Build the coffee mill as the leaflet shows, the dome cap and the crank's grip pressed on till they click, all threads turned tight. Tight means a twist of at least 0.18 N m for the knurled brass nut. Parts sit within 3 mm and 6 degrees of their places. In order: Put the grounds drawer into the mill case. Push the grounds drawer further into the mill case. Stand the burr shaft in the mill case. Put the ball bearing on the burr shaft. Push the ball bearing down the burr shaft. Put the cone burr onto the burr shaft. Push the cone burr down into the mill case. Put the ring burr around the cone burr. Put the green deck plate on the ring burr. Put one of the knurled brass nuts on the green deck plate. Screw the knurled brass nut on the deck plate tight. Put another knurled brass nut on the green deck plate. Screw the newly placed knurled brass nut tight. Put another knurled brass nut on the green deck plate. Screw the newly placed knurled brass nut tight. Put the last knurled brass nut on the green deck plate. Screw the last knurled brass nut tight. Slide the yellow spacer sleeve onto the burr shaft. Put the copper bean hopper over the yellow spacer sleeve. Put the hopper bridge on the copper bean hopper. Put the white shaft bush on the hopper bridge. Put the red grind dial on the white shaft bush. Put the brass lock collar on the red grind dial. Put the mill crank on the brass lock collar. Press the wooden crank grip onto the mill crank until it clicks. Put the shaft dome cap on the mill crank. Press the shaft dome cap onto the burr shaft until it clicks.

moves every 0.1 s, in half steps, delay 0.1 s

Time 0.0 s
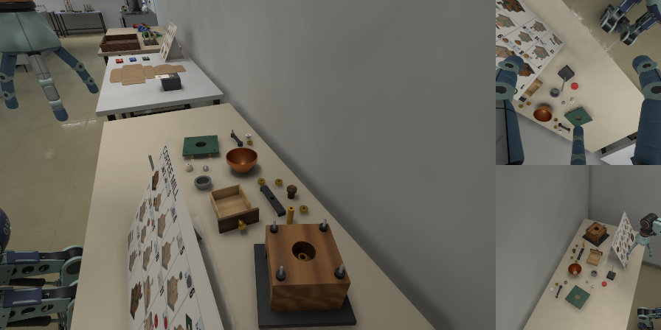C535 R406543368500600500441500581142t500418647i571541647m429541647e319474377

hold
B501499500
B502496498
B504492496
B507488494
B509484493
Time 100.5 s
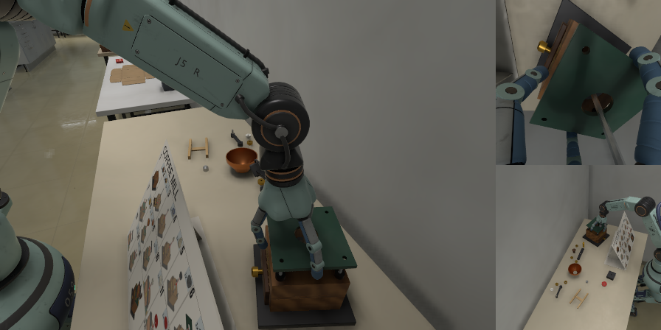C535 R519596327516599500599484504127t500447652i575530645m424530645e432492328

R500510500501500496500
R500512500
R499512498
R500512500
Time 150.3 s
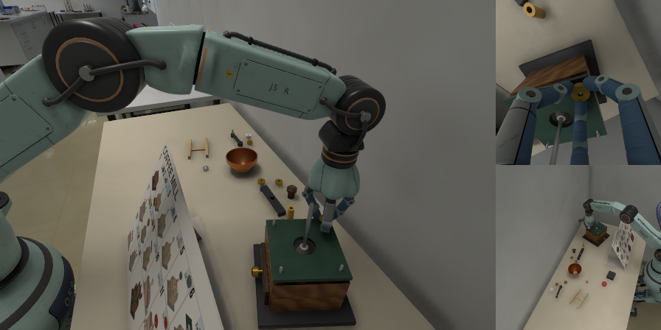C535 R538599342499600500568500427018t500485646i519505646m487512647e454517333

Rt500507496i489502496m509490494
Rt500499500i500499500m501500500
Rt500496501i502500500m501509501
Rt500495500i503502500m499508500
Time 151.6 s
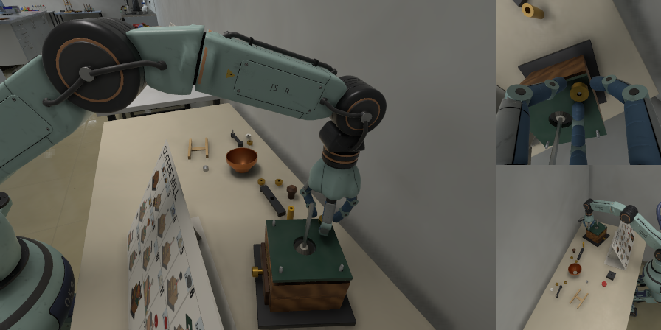C535 R539599341500600500568500426037t500474647i523513647m477513646e455517333

R503468503
R503454518
R499454540t500498500i502502500m498501500
R488466568
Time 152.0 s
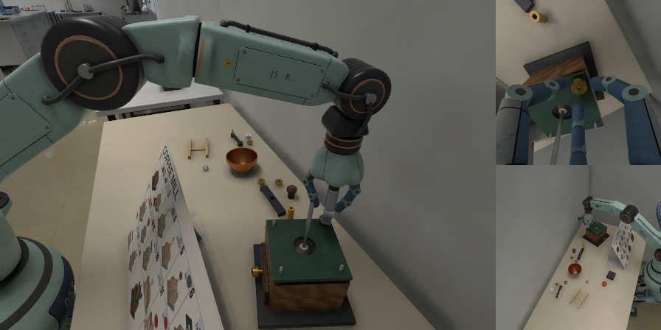C535 R539591344500600500568500426037t500474647i523513647m477513646e454517334

R478486590500498500500
R472504598
R470518596500498500500
R468526599500496500500
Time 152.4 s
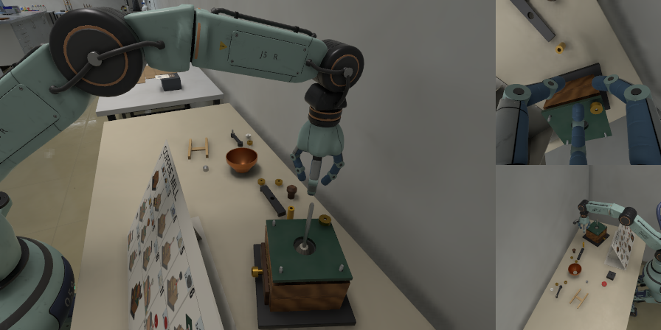C535 R535589363500600500568500427041t500472647i525515647m475514646e451515341

R470532596
R473538593502498499500
R474544591502496501500
R476548588
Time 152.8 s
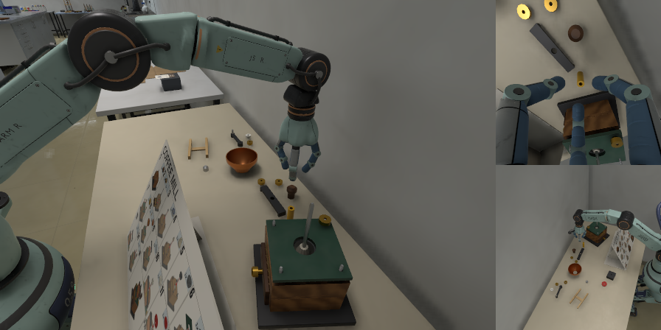C535 R528597384500600500570500429042t500472647i525515647m475514646e449516351

R478554590500498500500
R484560588
R490564580502498499500
R495566568502498499500
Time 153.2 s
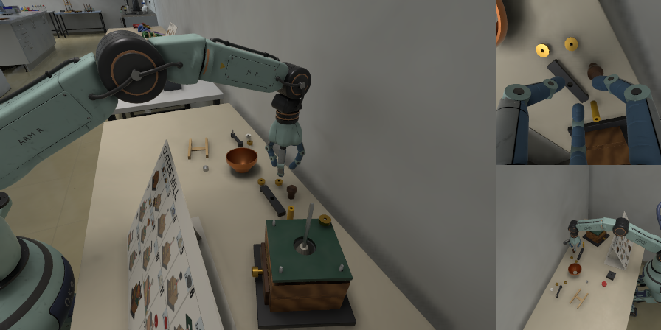C535 R524609403500600499571500430042t500472647i525515647m475514646e450525361

R500560552
R503550532
R504536515
R504520505
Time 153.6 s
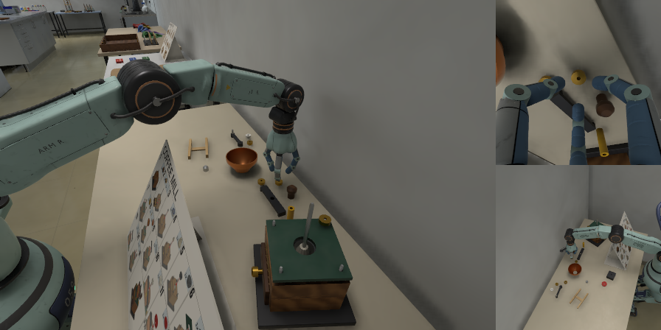C535 R524621413500600500572500430042t500472647i525515647m475514646e452538368

hold
R499500498500498500500
hold
hold
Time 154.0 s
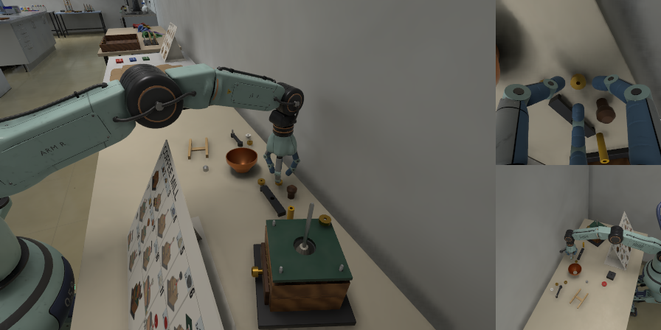C535 R524623413500600500572500431042t500472647i525515647m475514646e452540369

hold
hold
R500498500
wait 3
R500518500
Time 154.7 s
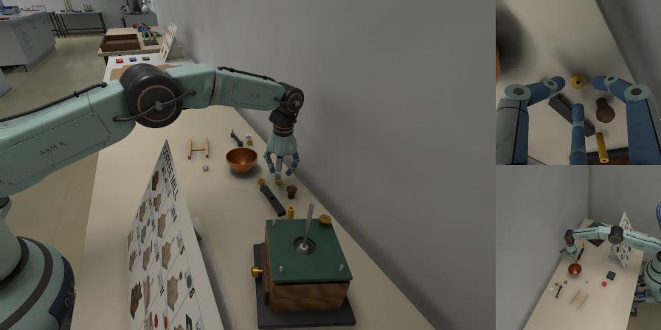C535 R524623413500600500572500431042t500472647i525515647m475514646e452540369

R500536500
R500538500
R499530498t500506500i495497500m504498500
R500516500
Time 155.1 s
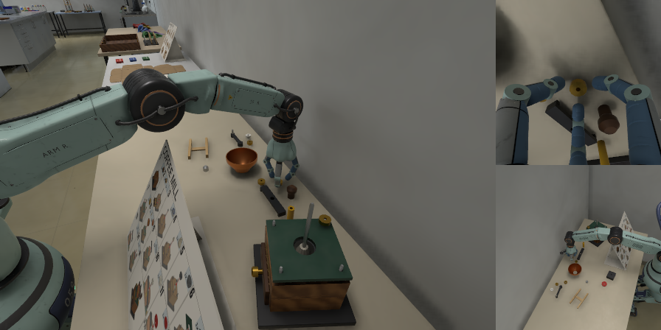C535 R524629413499600500572500431042t500472647i525515647m475514646e453543369

Rt500506500i495497500m504498500
R500502500t500506500i495497500m504498500
Rt500506500i495497500m504498500
Rt500506500i495497500m504498500
